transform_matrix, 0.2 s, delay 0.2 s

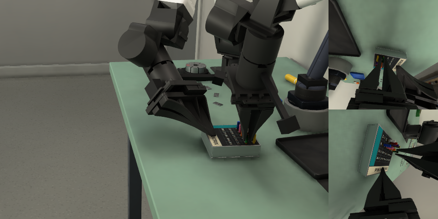R 238 82 34, -28 78 -56, -42 43 80, 0. L 185 129 46, -3 -37 -93, 100 -8 -1, 9. Camera 487 815 397, -20 -90 -39, -98 20 3
right matrix: -0.864 -0.416 -0.283 0.238 -0.461 0.426 0.779 0.082 -0.204 0.803 -0.560 0.034; gripper: 0.000
left matrix: 0.069 0.997 -0.034 0.185 0.926 -0.077 -0.370 0.129 -0.372 -0.006 -0.928 0.046; gripper: 0.009

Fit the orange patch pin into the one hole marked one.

right matrix: -0.864 -0.417 -0.282 0.238 -0.460 0.427 0.778 0.082 -0.204 0.802 -0.561 0.034
left matrix: 0.073 0.997 -0.027 0.186 0.922 -0.078 -0.379 0.127 -0.380 0.003 -0.925 0.053
